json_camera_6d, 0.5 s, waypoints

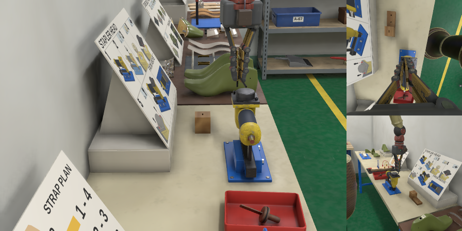R 161 -105 1141, 2 92 39, 100 -5 7, 3. Base. Camera 1355, -3 -92 -39
{"arm": {"position": [0.161, -0.105, 1.141], "rotation": [-0.087, -0.391, 0.916, 0.996, -0.048, 0.074], "gripper": 0.003}, "base": [0.000, 0.000, 0.000]}

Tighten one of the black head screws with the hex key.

{"arm": {"position": [0.154, -0.099, 1.142], "rotation": [-0.087, -0.391, 0.916, 0.996, -0.049, 0.074], "gripper": 0.000}, "base": [0.000, 0.000, 0.000]}
